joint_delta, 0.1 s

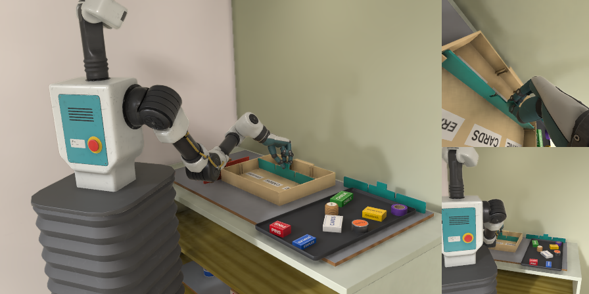R joints 37 1 65 -40 -76 28, 594 -360 72, -15 -38 -91, 82 -56 10, 0, tips 15 39 124, 25 50 126, 6 52 125, -10 43 56, -22 42 51. Torso joints 428. Base. Camera -1100 -863 689, 87 40 -29, 40 -92 -6

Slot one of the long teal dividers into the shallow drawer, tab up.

R496501489499510508500t508541474i492480490m498481488r499500500l500499501 B500500500
